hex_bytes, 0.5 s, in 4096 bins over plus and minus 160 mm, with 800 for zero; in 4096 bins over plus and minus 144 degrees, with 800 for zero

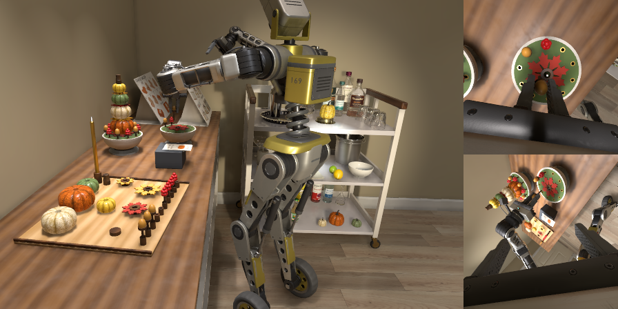R -76 125 1757, -45 65 -62, 65 71 28, 110. L -266 348 1568, -7 98 17, 94 1 33, 21. Base. Camera 520, 1 34 94, 100 -4 0

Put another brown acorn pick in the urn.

800800800800800800000AB79E498D7FB7FD818D6A800800800
